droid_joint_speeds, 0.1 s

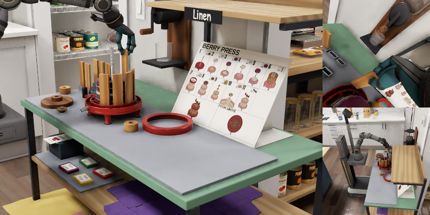R joints -11 22 -32 82 28 48 -29, 576 -88 230, -4 0 -100, 100 0 -4, 7, tips 13 27 104, 18 47 105, 3 47 105. Torso joints 494. Base. Camera -362 -1557 558, 57 76 -30, 80 -60 0

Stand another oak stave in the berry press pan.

[0.28, 0.15, 0.05, -0.26, 0.14, 0.16, -0.18, 1.00, 0.000, 0.000, 0.000, 0.000, 0.000, 0.000, 0.000, 0.000, 0.000, 0.000, 0.000, 0.000, 0.00]
